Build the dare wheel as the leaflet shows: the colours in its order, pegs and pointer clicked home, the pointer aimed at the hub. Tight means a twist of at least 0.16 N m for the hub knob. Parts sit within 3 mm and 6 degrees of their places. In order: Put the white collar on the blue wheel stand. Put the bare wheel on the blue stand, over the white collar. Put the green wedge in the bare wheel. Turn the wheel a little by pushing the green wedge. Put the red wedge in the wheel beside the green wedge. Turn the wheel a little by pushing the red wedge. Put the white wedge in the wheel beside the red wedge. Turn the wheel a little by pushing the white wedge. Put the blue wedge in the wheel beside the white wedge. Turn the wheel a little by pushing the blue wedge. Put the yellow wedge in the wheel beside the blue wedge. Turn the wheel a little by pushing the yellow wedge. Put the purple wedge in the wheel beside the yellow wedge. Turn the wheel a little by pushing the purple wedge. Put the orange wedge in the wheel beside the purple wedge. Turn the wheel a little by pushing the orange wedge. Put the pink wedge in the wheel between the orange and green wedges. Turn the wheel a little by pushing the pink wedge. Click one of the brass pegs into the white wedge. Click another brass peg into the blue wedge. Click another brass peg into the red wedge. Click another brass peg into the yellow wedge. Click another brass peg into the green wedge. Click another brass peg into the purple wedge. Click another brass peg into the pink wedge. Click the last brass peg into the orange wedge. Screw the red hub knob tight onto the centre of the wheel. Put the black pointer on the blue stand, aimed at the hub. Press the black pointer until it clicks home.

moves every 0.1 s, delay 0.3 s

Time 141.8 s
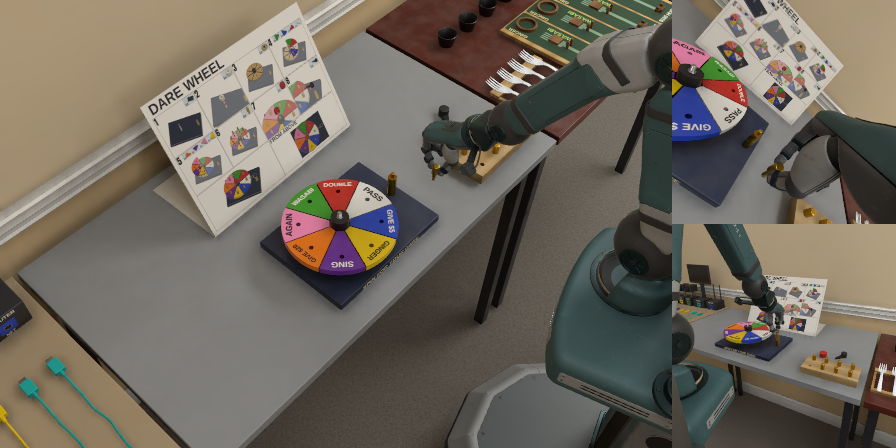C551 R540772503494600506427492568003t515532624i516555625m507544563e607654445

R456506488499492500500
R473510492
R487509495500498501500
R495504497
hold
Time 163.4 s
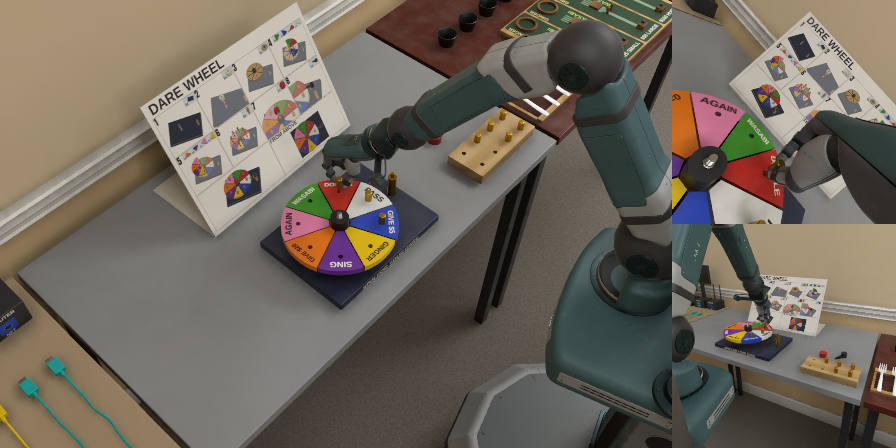C551 R499779502492600505415491552001t517536624i516559626m506545563e582666456

R500509501i503469483
R501511500i505469484
R501511500
R501512500
R501515500
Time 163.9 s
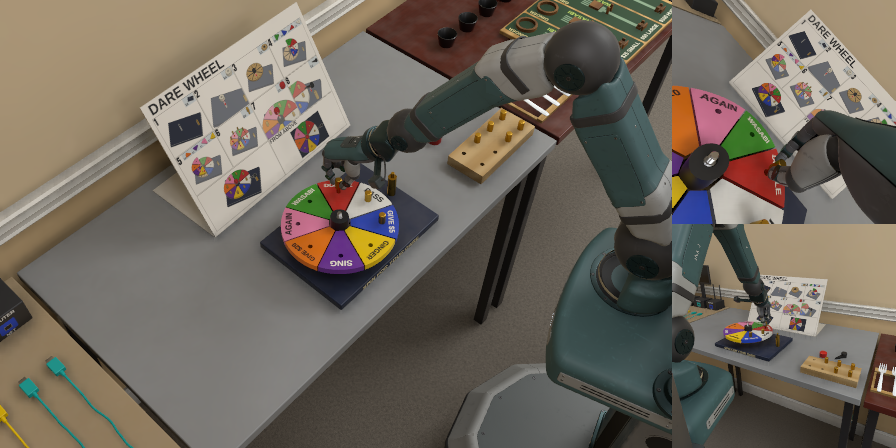C551 R499781502492600505415491552000t516537624i516559625m506545563e580667457

R501515500
hold
R501505500
R501501500
R501499500
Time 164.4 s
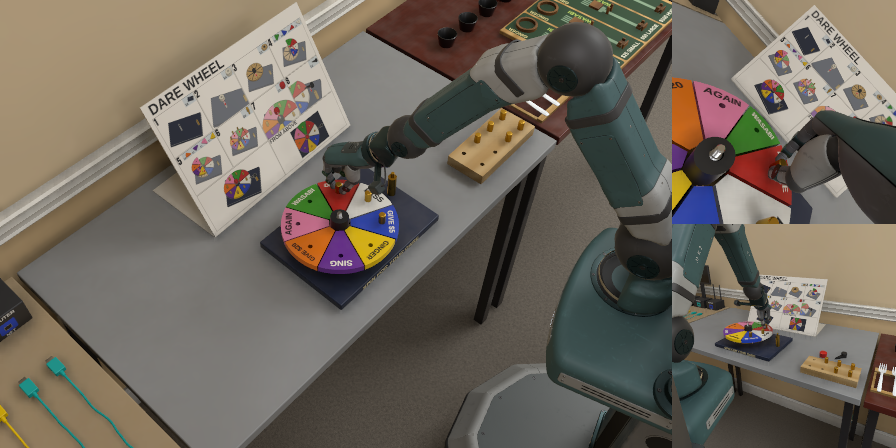C551 R499784502492600505415490552000t516538624i516559625m506545563e579668458

R501498500
R500498501
hold
hold
hold
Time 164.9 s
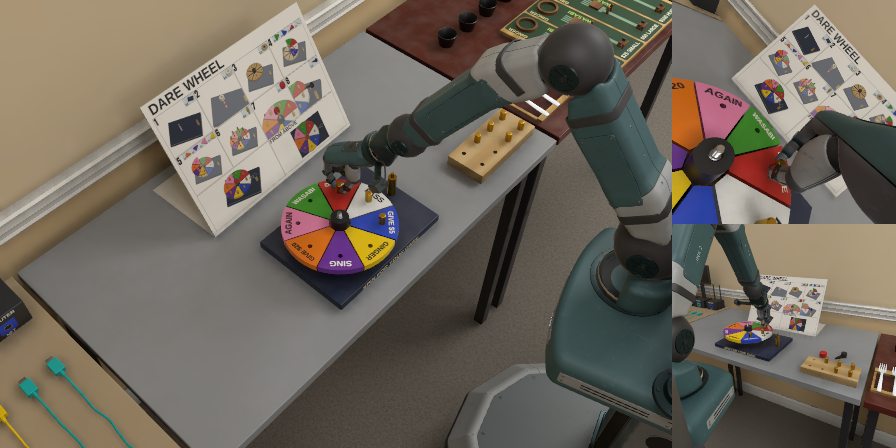C551 R499783502492600505415491552000t516538624i516559625m506545563e580667457

R500499500t501516494i503484494
R500498500t499500500i500499500
R500496500t500498500i500502500
R500494500t500496500i499504500
R500490500t500490499i499510499m500500502
R502488501t499486499i499512499m500497504
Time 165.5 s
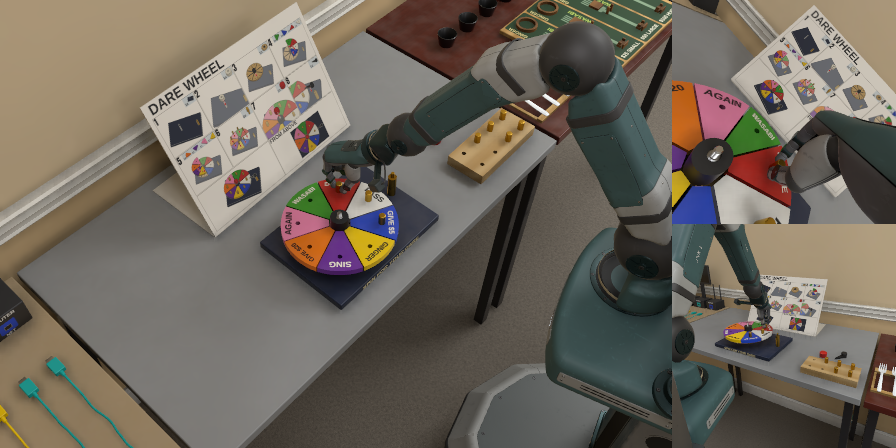C551 R499783502492600505415491552002t516535625i516560626m506545563e580667457

R508488504500502500500t499490500i500507500m500499507
R517490508500504500500t499496500m500500506
R532494516500507500500m500501506
R546498523500509500500i500499500m500500505
R554501527500511499500m500500502
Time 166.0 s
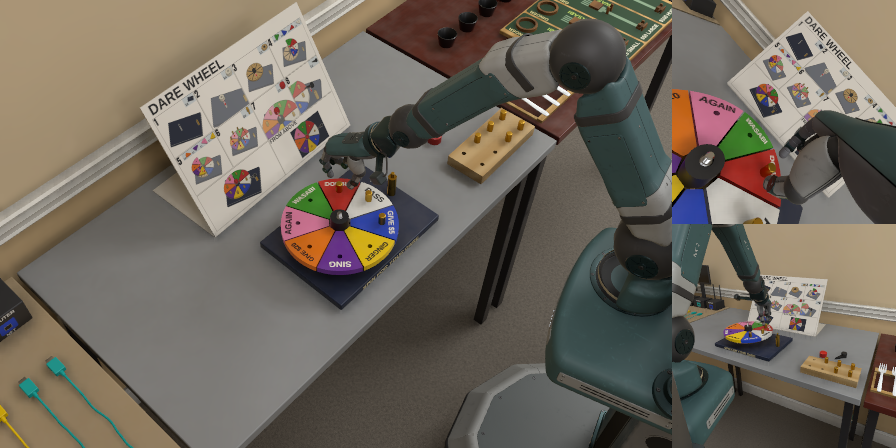C551 R501778503492600505416491553019t516523624i515572625m506542567e583665456

R556504528500513499500m500500502
R557504529500513500500
R558504530500514499500
R559504530500514499500
R559504530500515499500
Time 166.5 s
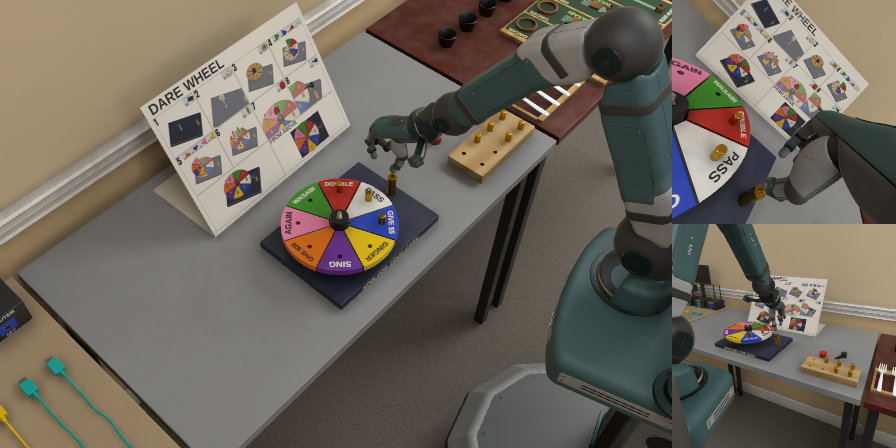C551 R527777516493600506428491569019t515523624i515571625m507543574e596660457

R559504530500515500500
R559504530500515499500
R559504530500515499500
R559504531501516499500
R558505530501515500500
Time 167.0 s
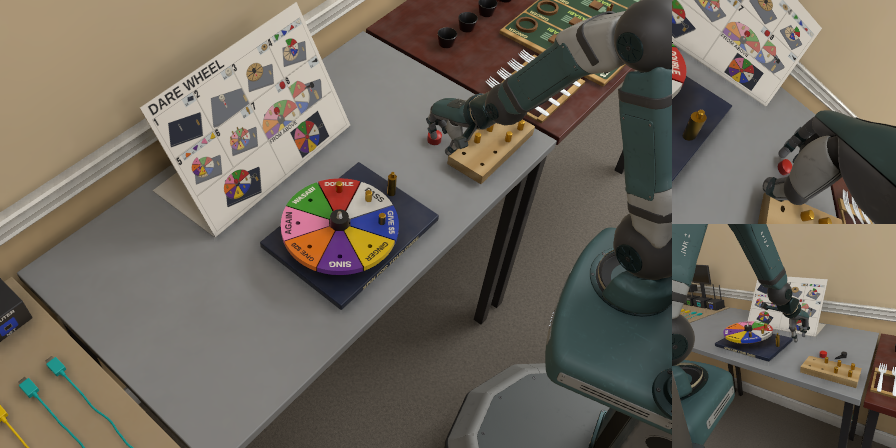C551 R557779530495600507449491586019t515523624i515571625m507543574e606658460

R554506527500514499500
R542508520500510499500
R529510513500507499500
R516507507
hold
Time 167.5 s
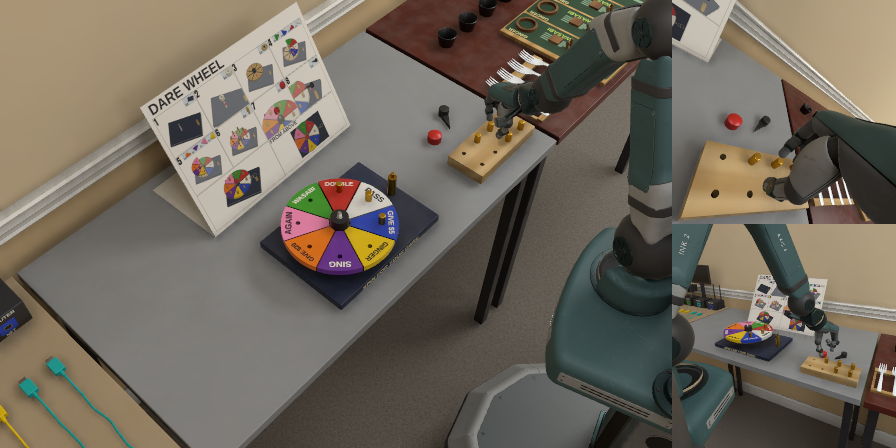C551 R583781544497600508472491596019t515523624i515571625m507543574e611659465

R502500501501500500500
hold
hold
R500509500t500504500i500495500
R500518500
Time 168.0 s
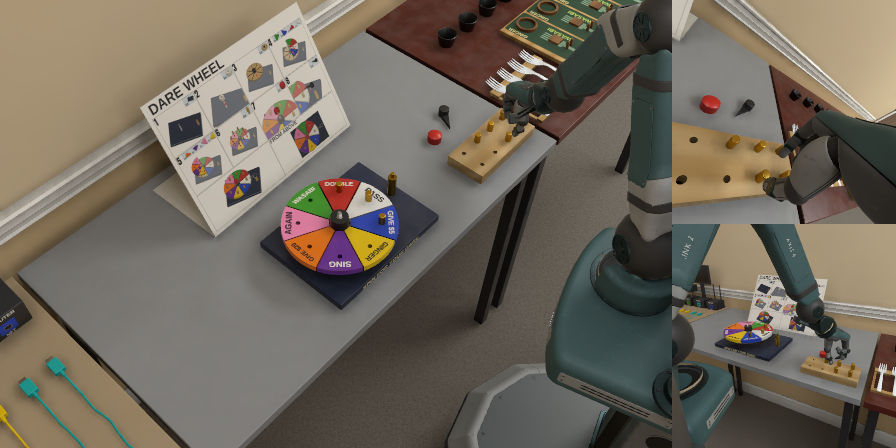C551 R591784547498600509478491597019t515523624i515571625m507543574e613661468

R500521501i500495500
R500518501t500503501i500495500
R500511500i500495500
Rt500504500i500495500
Rt500505500i501495500
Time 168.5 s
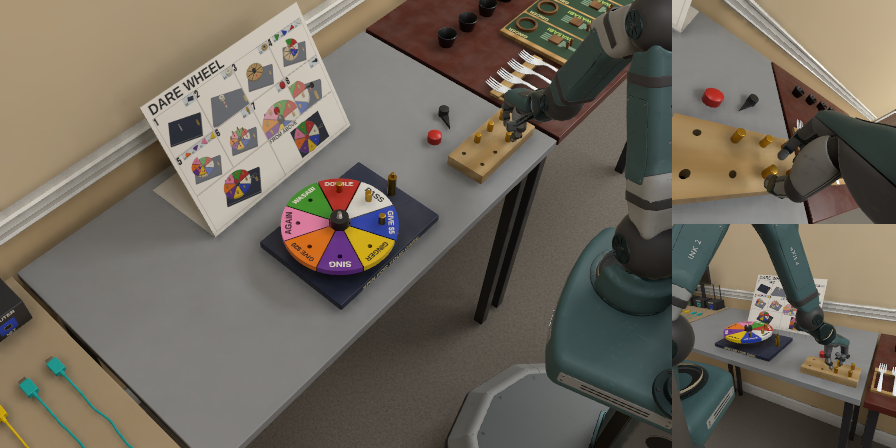C551 R591791547498600508478491597013t515526624i515566625m507543574e611664475

Rt500505500i501495500
Rt500505500i501494500
Rt500505500i500494500
Rt500504499i500496499
Rt500508497i501492496m500500497
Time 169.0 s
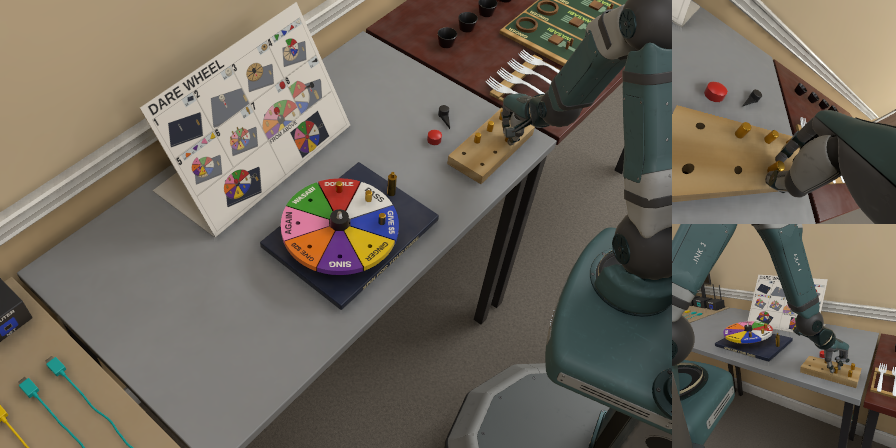C551 R591793547498600509478491597004t515532625i516559626m507543574e611665476

Rt501513495i502488494
Rt501514495i502487495m500500497
R500498500t501514496m500500497
R500490500i502487496m500500497
R498482498t502514496m500500497
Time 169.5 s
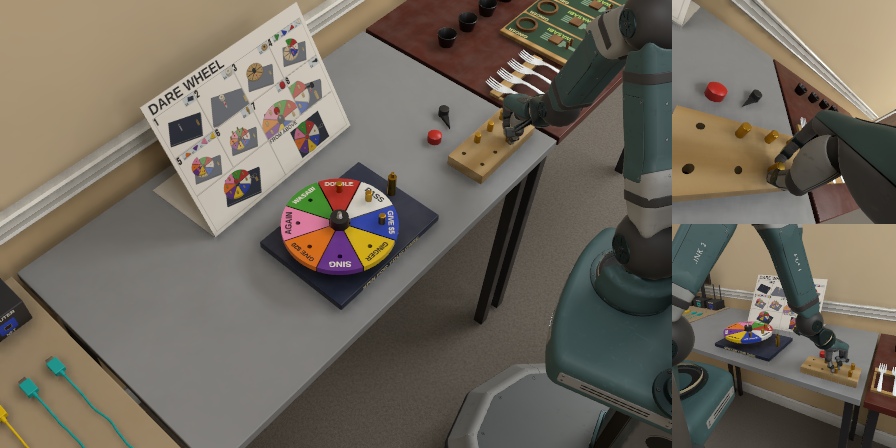C551 R591793547498600509478491597002t515533624i516557625m507543572e611665476

R490475488500497500500i503486495m500500497
R479473477500493500500t502515495m500500497
R468480467500490500500m500500497
R461489461499487500500m500500497
R458493458499486500500
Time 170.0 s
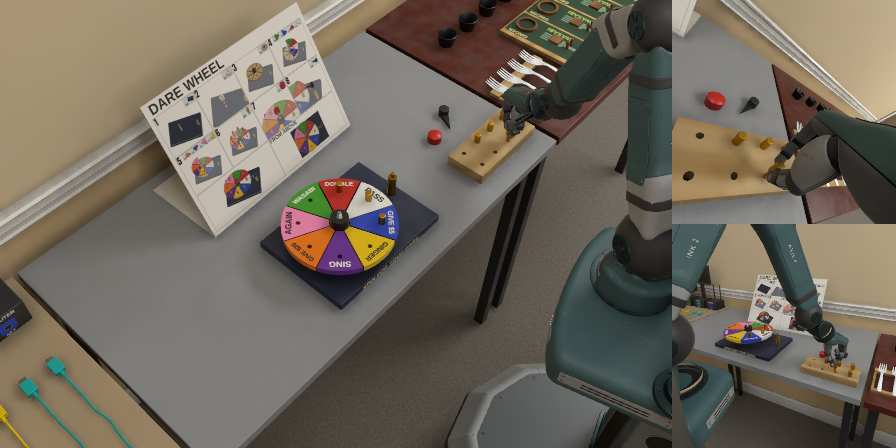C551 R588784544498600509475491596001t515534624i517557626m507544567e612659465

R457494457500485500500
R456493456500485501500m500501498
R455493456499484501500
R455493456499484500500
R455494455499483500500
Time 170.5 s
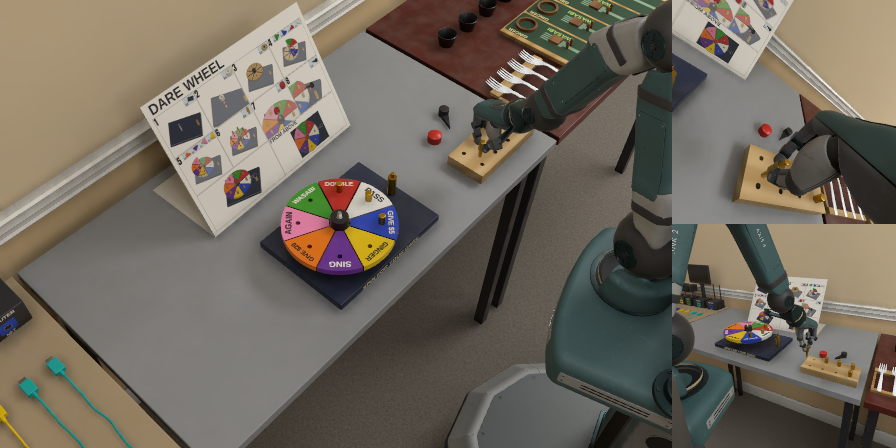C551 R570779525497600508454491589001t515534624i518557626m507544564e610656454

R455493455499483501500
R455493454499483501500
R455493455499483501500
R455493454499484501500t503514495
R456494454499484501500
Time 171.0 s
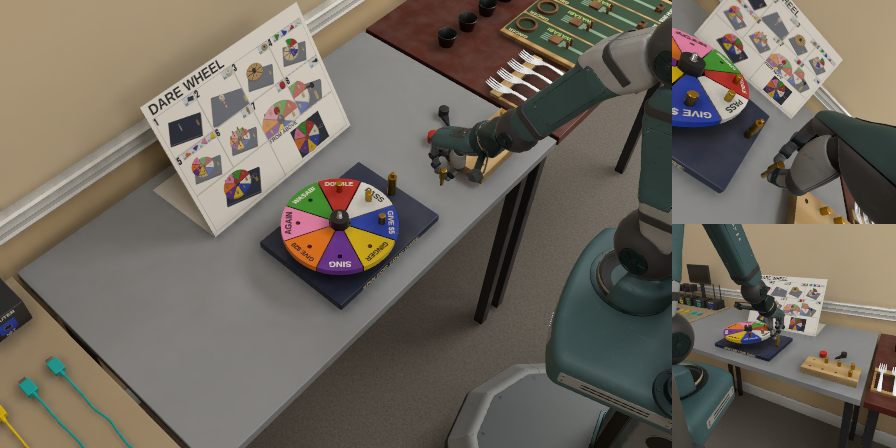C551 R545775500494600507428491569002t515534624i518557626m507545563e609654443

R456494454499484501500
R457497455499485500500
R462501460499487500500
R475509473500492501500
R487515486500496501500
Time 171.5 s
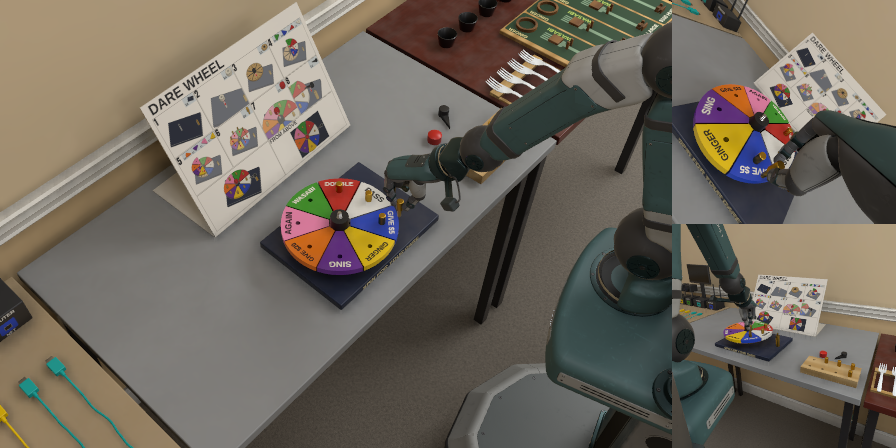C551 R523771477493600504411491544002t516534624i518557626m507545563e604654440

R495512493
hold
hold
hold
R499502500
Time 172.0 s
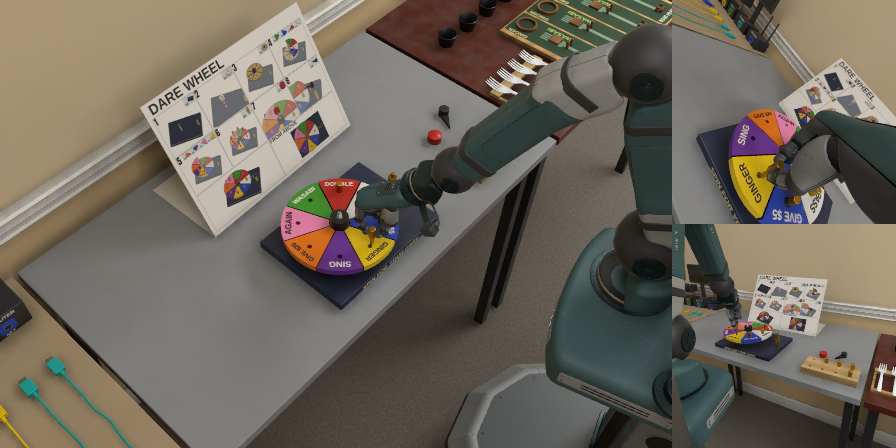C551 R514776468492600503407492534002t516534624i518557626m507545563e597656441

R499504500
R499504500t504514496i501485494
R500504500
R500504500
R500504500
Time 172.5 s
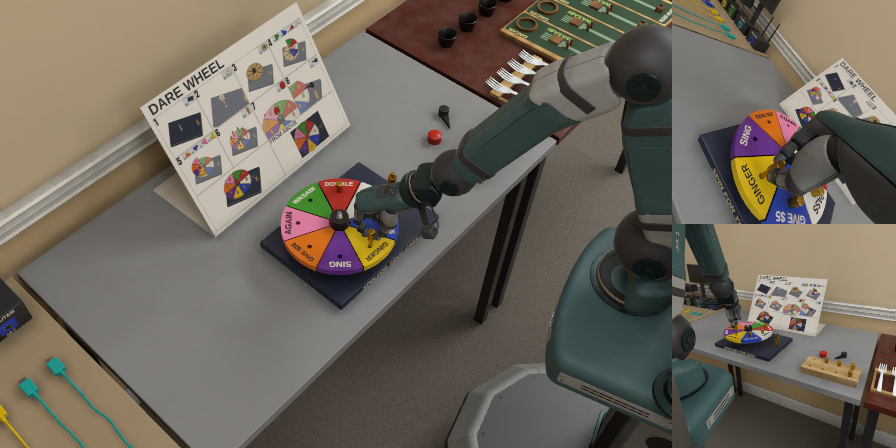C551 R513777468492600503407491535002t516534624i518557626m507545563e595657441

R500503500
Rt501515495i502486495
hold
hold
R500503500t501523491i504478490m500500501
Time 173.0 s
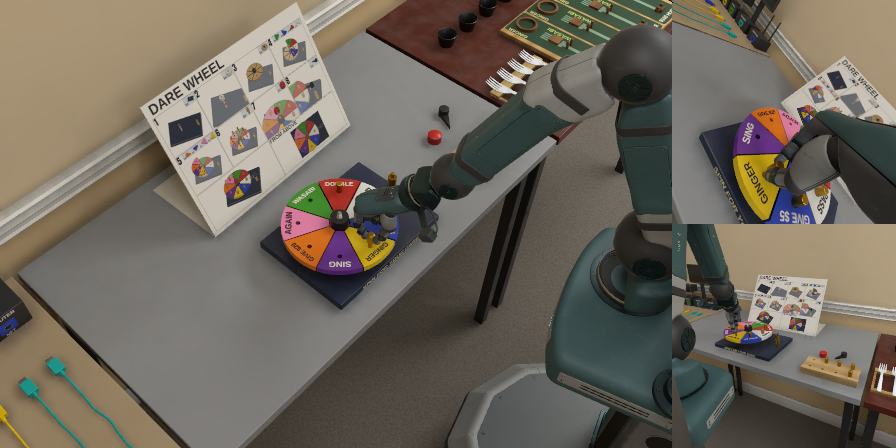C551 R513779468492600503407491535002t518534625i516556625m507545562e594657442

R501506500t502531486i506471484
R501508499i506470484
R501509499t502531486i506470484
R500509500m500501500
R500509500
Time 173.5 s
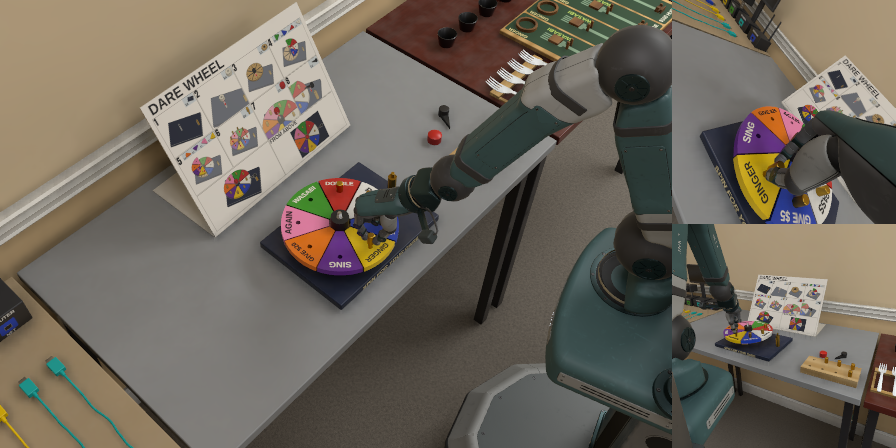C551 R514780468492600503407491535001t517534624i516556625m507545563e592658443

R501511500
R500514500
R500512500
hold
R501505500
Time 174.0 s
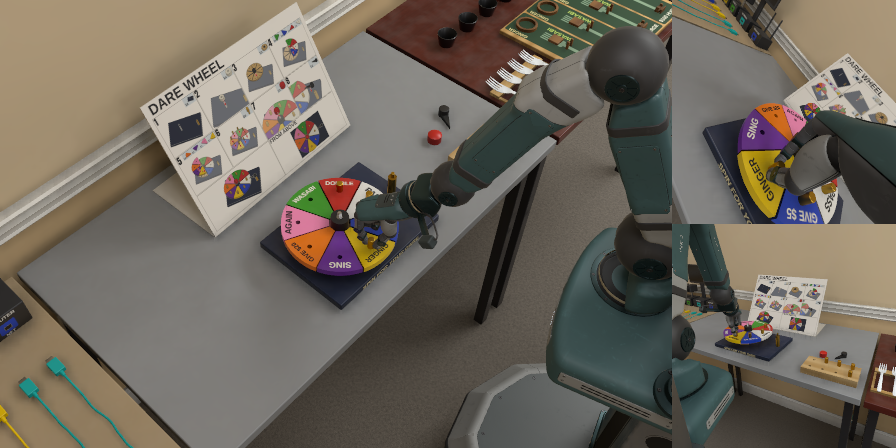C551 R514784468491600503407491534001t517534624i516556625m507545563e589659444

R501501500
R500499500
R500497500
hold
hold
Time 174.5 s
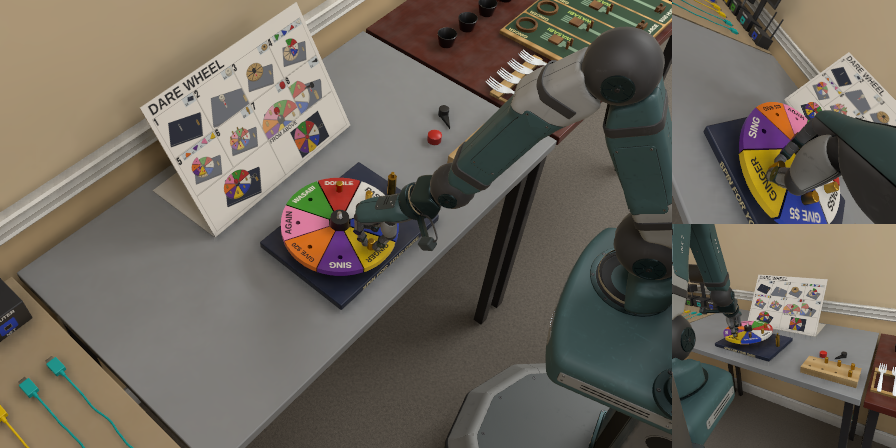C551 R514784468492600503407491535001t517535624i516556625m507545563e590659443

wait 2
R500499500t501517494i503484493
R500498500t500501500i500499500
R500496500t500498500i500502500
R500494500t500496500i499503500
R500490500t499490499i499510499m500500502
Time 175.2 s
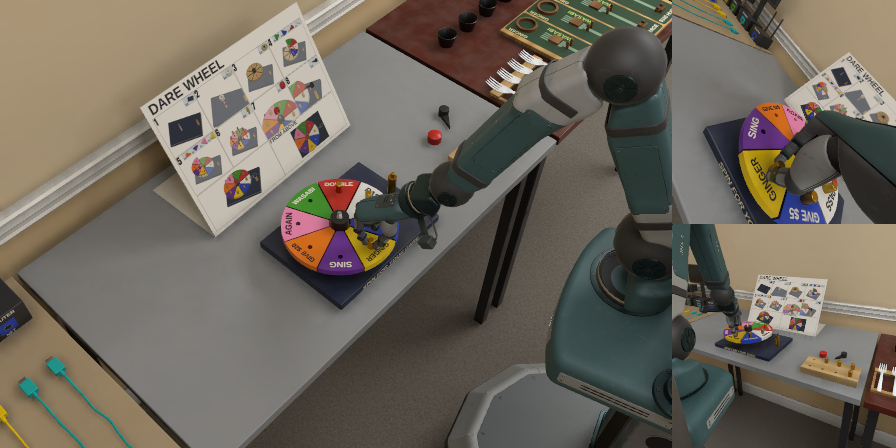C551 R514783468492600503407491535002t517534624i516557625m507545563e591659443

R501487501t499488499i499514499m500497504
R505488507500502500500t499492500i500510500m500499504
R512491515500505500500t499498500m500497505
R521495527500509500500m499500506
R530498539500513500500m499500506
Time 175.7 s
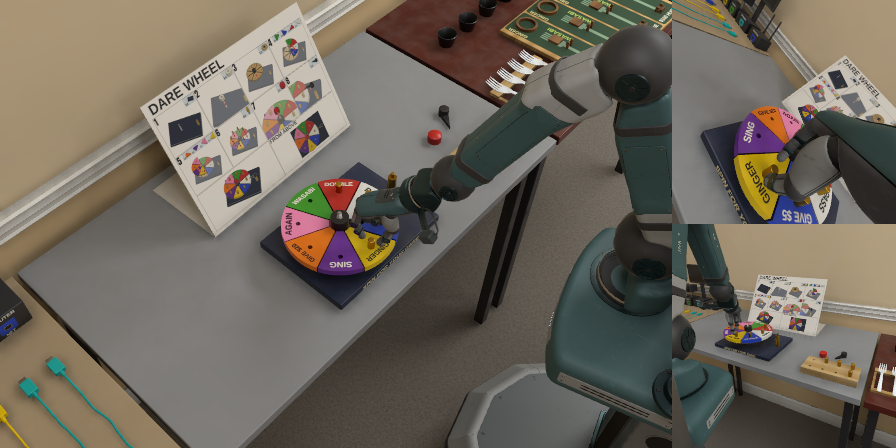C551 R514778468492600503407491535018t516523624i515569625m507544566e596657442

R535501547500515500500
R537503550500516500500
R538504551501516499500
R539504551501516499500
R540504552501516499500
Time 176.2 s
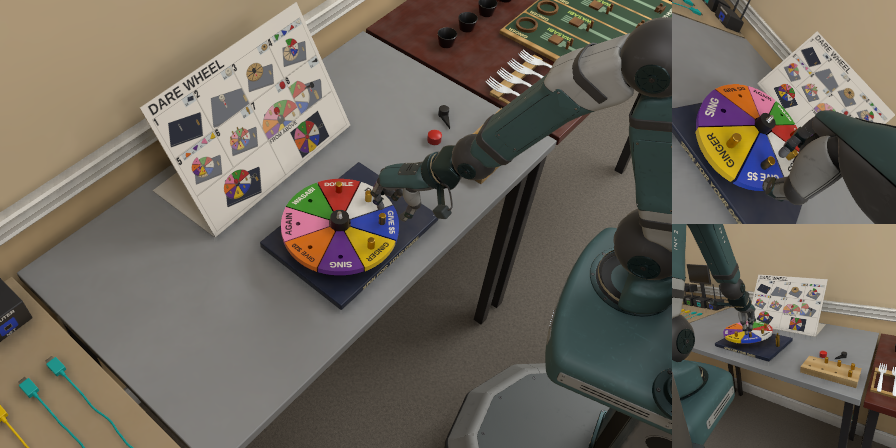C551 R528776486492600504416491554019t516523624i516571625m506543573e602655445

R540504552500516500500
R540504552500516500500
R541504552501516500500
R541504552501515499500
R541504551501514499500
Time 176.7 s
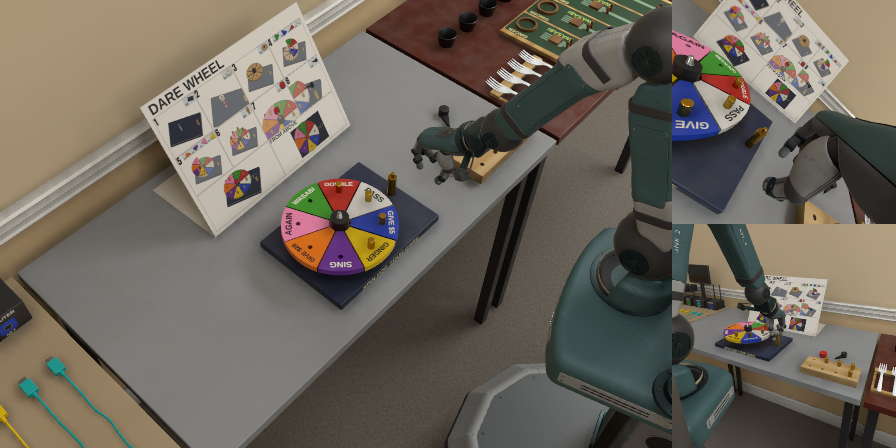C551 R548779512494600506436491576019t515523624i516571625m506543574e605656452

R539505549501514500500
R536506546500512500500
R529509535500509499500
R520510523501505499500
R510506511501502500500
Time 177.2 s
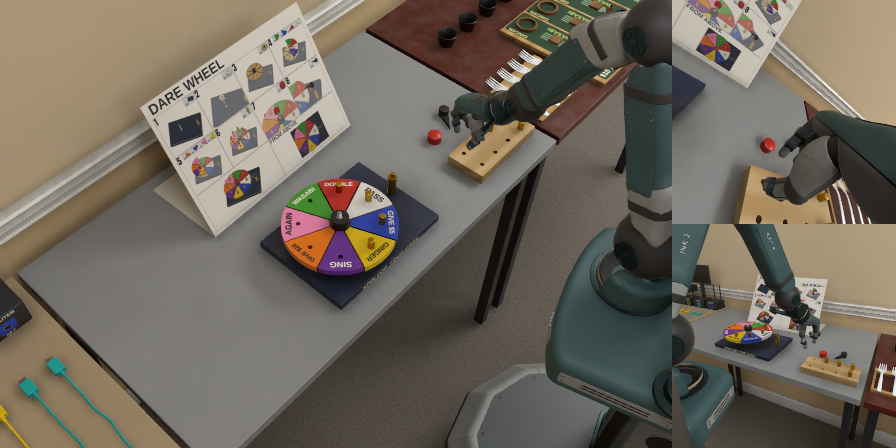C551 R567781538496600508459491591019t515523624i516571625m506543574e607660464

hold
R502500501
R501500501500500500500
R501501501t500503500i500495500
R501509500
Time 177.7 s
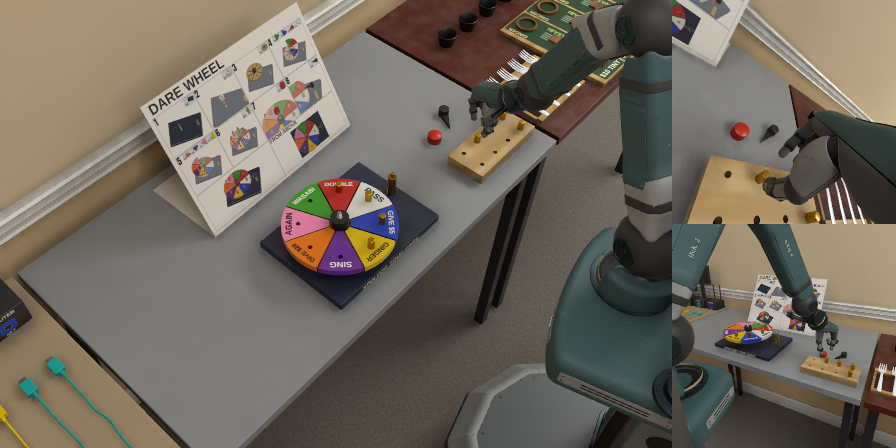C551 R574784546497600508465491593019t515523624i516571625m506543574e607662469

R500518500t499503501i499495500
R500521500t499503501i499495500
R500518500t500504500i500495500
R501510500t500506500i500494500
Rt500505500i500494500
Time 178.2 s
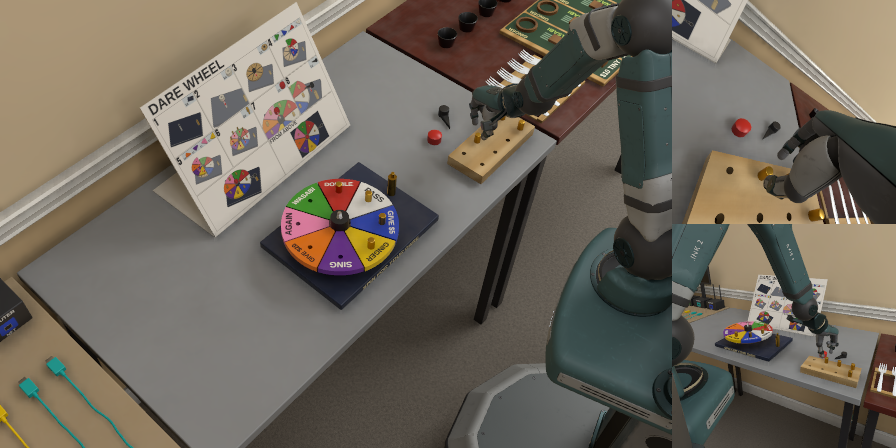C551 R574789546497600508465492593014t515526624i515567626m506543574e606665474

R500500500t500505500i501494500
Rt500505500i501494500
Rt500503500i500498500
Rt501505498i501494498
Rt501511496i502488495m500500497
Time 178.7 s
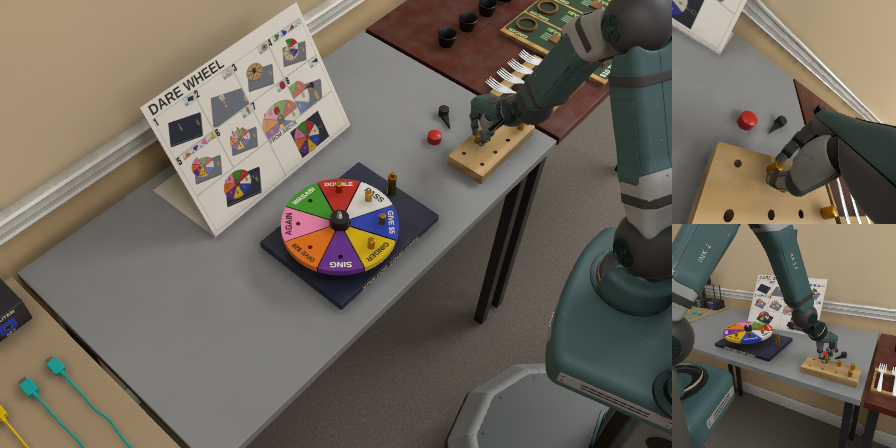C551 R574793546497600508465491593004t515532625i516559626m506543574e605666476

Rt502515495i503484494
R500498500i502486494m501500497
R500490500t501514495m501500497
R497479498500499500500m500500497
R486469491500496500500i502487495m500500497
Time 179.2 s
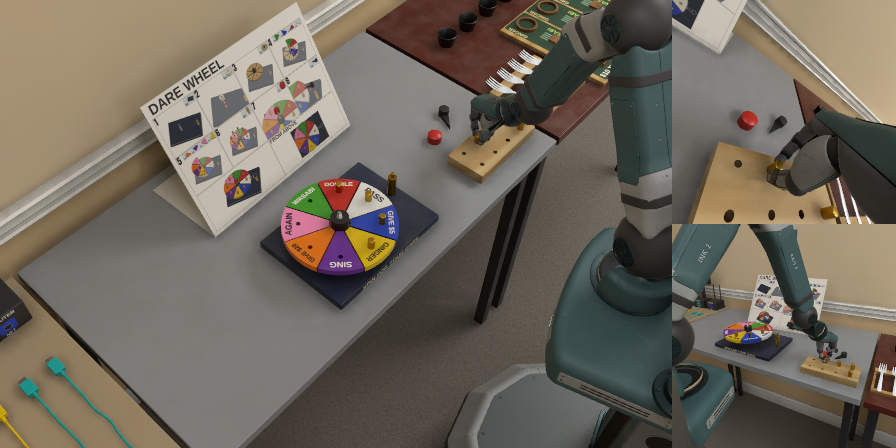C551 R574793547497600508465491593002t515533624i517557625m506543571e605666476

R473465484500493500500
R459473477500489500500m500500497
R449485472500487500500
R445491470500486500500
R444492468500486500500m500500497
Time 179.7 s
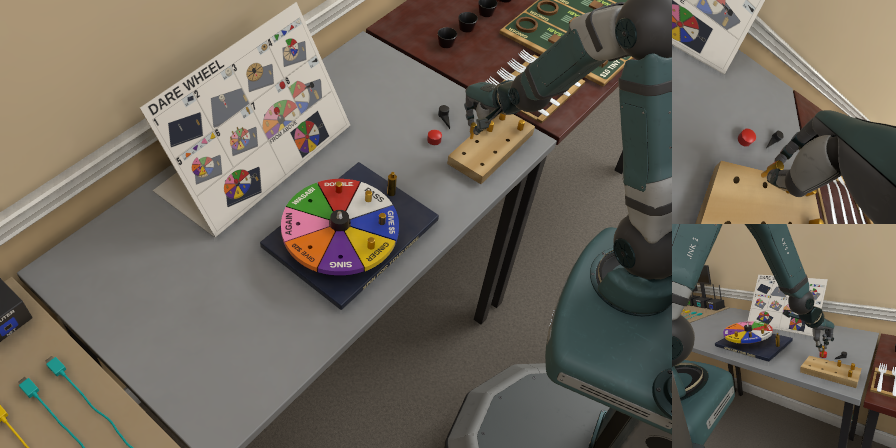C551 R566779542496600508458491590002t515534624i516557625m507544568e606659463

R443491467500486501500
R443492467499486501500
R443492467499486500500m500501499
R442492467500486500500
R442492467500487501500
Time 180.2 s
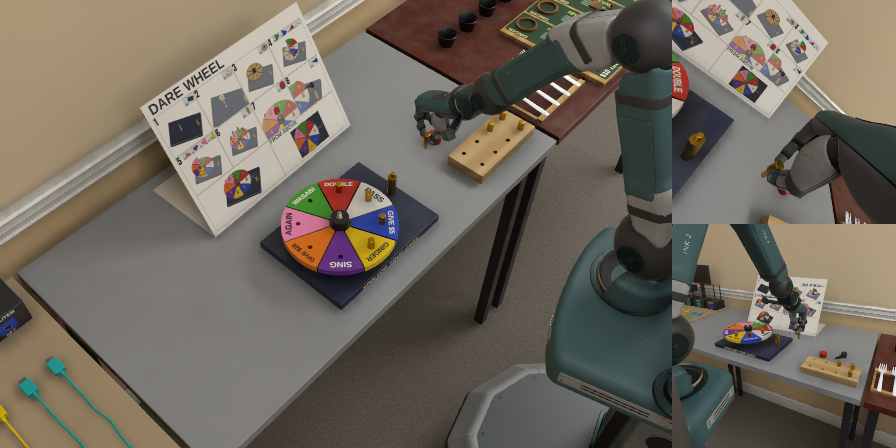C551 R538774526495600507436491576002t515534624i516557625m507544564e599659457

R443492467500488501500
R443492466500488501500
R444493466500488501500
R447502468499490500500
R453511473499492500500
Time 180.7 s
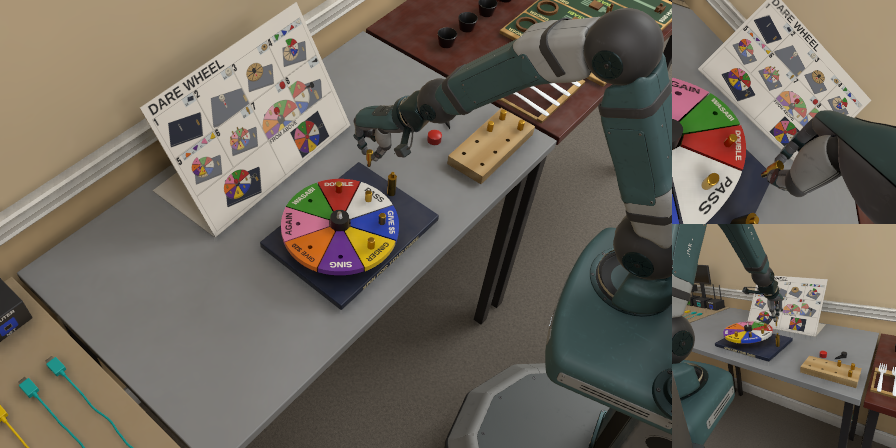C551 R508769509493600505419491558002t515534624i516557625m507545563e590661454

R468519482500494501500
R484520490
R495513495
hold
hold
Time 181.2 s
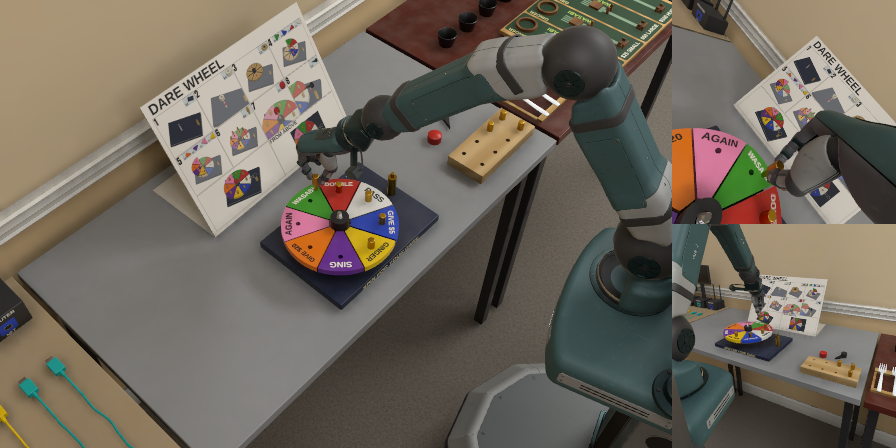C551 R486774497493600504411492545002t515534624i516557625m507545563e577668454

Rt502514495
R499501500
R499502500
R499503500
R499504500
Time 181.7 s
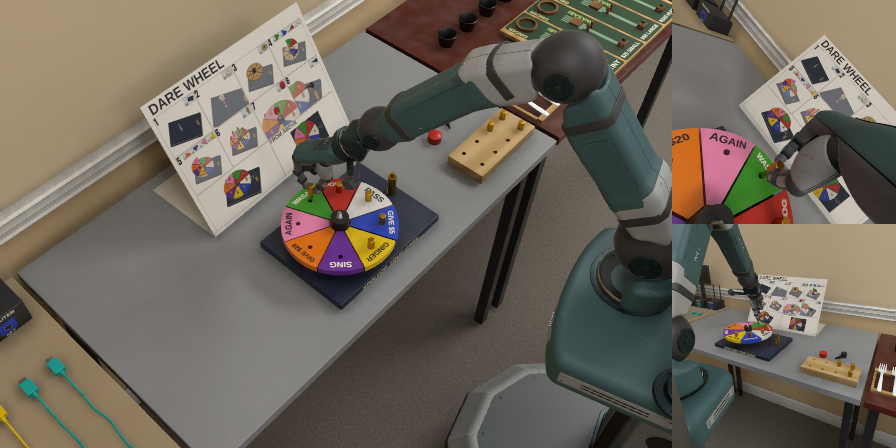C551 R485776496492600504411491545002t515534624i516557625m507545563e576668454

R500504500
R500504500
R500504500
hold
hold
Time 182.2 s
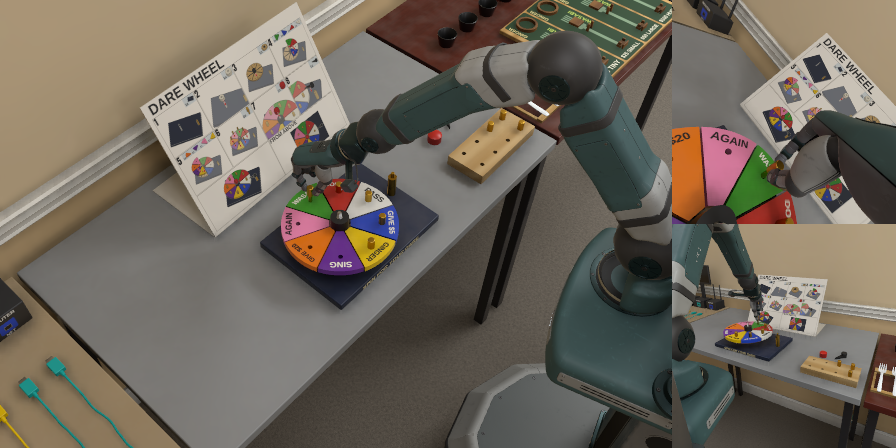C551 R485778496492600504411491545002t515534624i516557625m507545563e575669455

hold
R500503500t504522492i504479491
R500506501t505530487i506472486
R500508501t505531486i506471485
R500509501
R500510500
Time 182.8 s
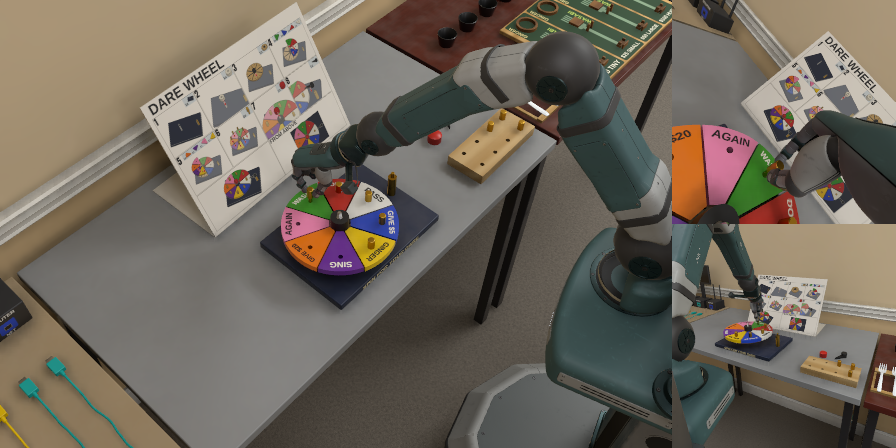C551 R485779496492600504411491545002t516534624i516556625m507545563e574670455

R500511500
R501512500
R500515500
R500515500t503529487
hold
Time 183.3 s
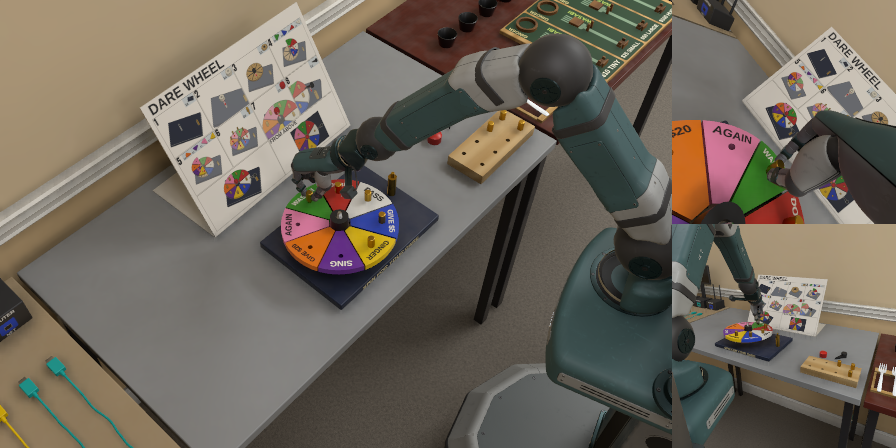C551 R484782496491600504411490545001t516535623i516557625m507545563e573672456

R502505499
R501501499
R501499499
R501498499
R501498500
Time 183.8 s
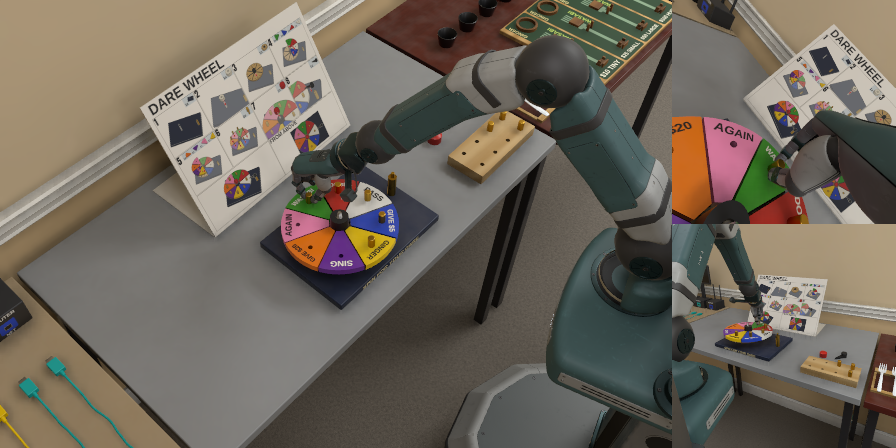C551 R484784496492600504411491545001t515535623i516557625m507545563e572672457

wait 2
Rt503522491i505476489
R500498500t501508498i502492497
R500496500t500499500i500501500
R500494500t500497500i500503500
R500490500t500496500i499504500
